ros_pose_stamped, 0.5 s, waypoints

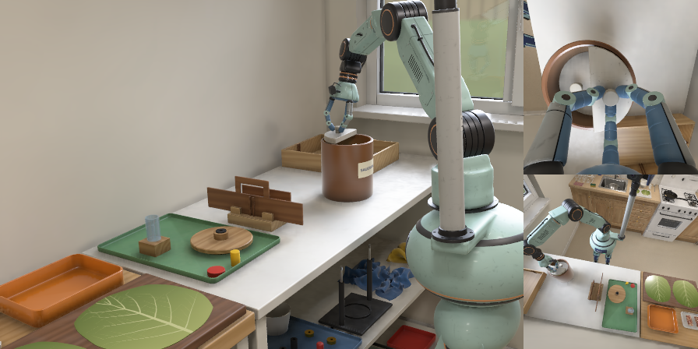R 493 -293 225, 8 26 -96, 87 -49 -6, 17, tips 0 -18 146, 15 8 146, -13 7 146. Base. Camera -484 1446 666, 57 -77 -29, -81 -59 -5
pose: {position: {x: 0.4928, y: -0.2931, z: 0.2250}, orientation: {x: -0.857, y: -0.497, z: -0.103, w: 0.092}}
gripper: {position: 0.0169}
thumb: {thumb_x: 0.0000, thumb_y: -0.0179, thumb_z: 0.1460}
index: {index_x: 0.0151, index_y: 0.0080, index_z: 0.1462}
middle: {middle_x: -0.0125, middle_y: 0.0072, middle_z: 0.1455}
base: {forward: 0.0000, left: 0.0000, turn_left: 0.000}

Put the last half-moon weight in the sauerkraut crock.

pose: {position: {x: 0.4920, y: -0.2931, z: 0.1804}, orientation: {x: -0.856, y: -0.497, z: -0.104, w: 0.093}}
gripper: {position: 0.0020}
thumb: {thumb_x: 0.0010, thumb_y: -0.0019, thumb_z: 0.1379}
index: {index_x: -0.0011, index_y: -0.0057, index_z: 0.1352}
middle: {middle_x: 0.0005, middle_y: -0.0008, middle_z: 0.1385}
base: {forward: 0.0000, left: 0.0001, turn_left: 0.000}
